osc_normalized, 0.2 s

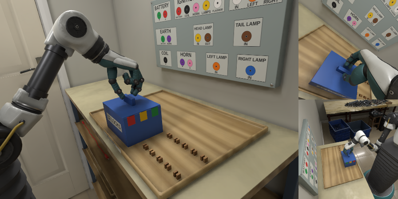R 444 -254 992, 6 -1 -100, 96 -29 6, 23, tips 15 28 124, 24 66 125, 6 66 125, -10 41 61, -22 40 55. Base. Camera 118 -673 1163, 66 67 -35, 68 -73 -11

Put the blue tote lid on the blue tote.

[0.024, -0.009, 0.151, 0.000, 0.000, 0.000, 0.36, 0.003, -0.014, 0.000, 0.001, 0.013, -0.001, 0.000, 0.014, 0.000, 0.000, 0.001, 0.025, 0.000, -0.001, 0.009, 0.000, 0.000, 0.000]
